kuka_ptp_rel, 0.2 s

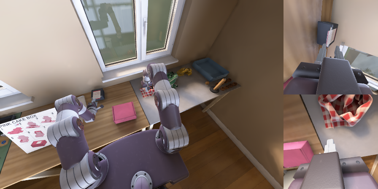R joints 9 59 11 68 0 41 -8, 562 -266 932, 1 -1 -100, 0 -100 1, 0. L joints 11 68 23 85 -17 -64 91, 617 242 898, 92 -8 -39, 38 -3 92, 30. Torso joints 810. Base. Camera 14 -24 1677, 55 -20 -81, -33 -94 0

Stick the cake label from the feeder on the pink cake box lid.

R: PTP_REL {A1 -0.04, A2 0.10, A3 -0.05, A4 -0.13, A5 -0.03, A6 0.09, A7 0.06}
R: GRIP(0.4)
L: PTP_REL {A1 -0.04, A2 9.12, A3 -0.65, A4 -9.09, A5 0.13, A6 -7.05, A7 0.11}
